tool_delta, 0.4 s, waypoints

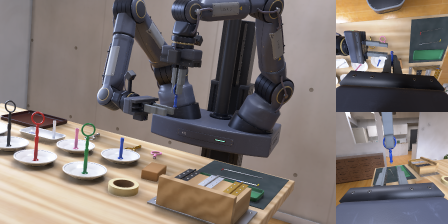R 29 282 1326, 80 -3 -60, -60 -1 -80, 26. L 52 212 1310, 0 100 -1, 80 0 -60, 4. Camera 1223, 3 21 98, 99 -12 0

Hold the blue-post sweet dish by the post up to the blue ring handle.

R491539470492487501508 L500500486500500482496
